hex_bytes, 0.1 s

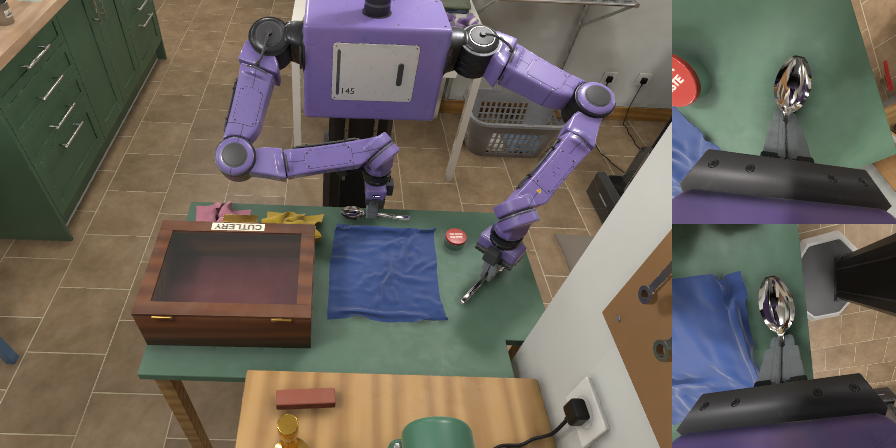R 131 910 888, 0 100 0, 2 0 100, 6. L 408 910 691, 0 100 0, 70 0 -71, 6. Base. Camera 931, 3 73 68, 100 -4 0

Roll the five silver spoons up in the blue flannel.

8008007A2800800800F727FE7FA7B4800800800F56800800800
